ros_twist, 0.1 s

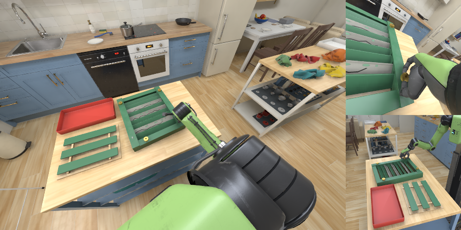R 454 -327 52, 0 0 -100, 75 -66 0, 8, tips 12 30 106, 22 63 108, 6 44 71, -10 41 64. Base. Head -35 52. Camera 112 -43 650, 51 -35 -79, -57 -82 0

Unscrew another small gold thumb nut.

twist: {linear: {x: 0.000, y: 0.000, z: 0.000}, angular: {x: 0.00, y: 0.00, z: 0.00}}
gripper: {position: 0.005}
thumb: {thumb_x: -0.008, thumb_y: -0.058, thumb_z: 0.010}
index: {index_x: 0.026, index_y: 0.050, index_z: 0.019}
middle: {middle_x: 0.000, middle_y: 0.000, middle_z: 0.000}
ring: {ring_x: 0.000, ring_y: 0.000, ring_z: 0.000}
cmd_vel: {linear: {x: 0.000, y: 0.000}, angular: {z: 0.00}}
head: {pan: 0.00, tilt: 0.00}
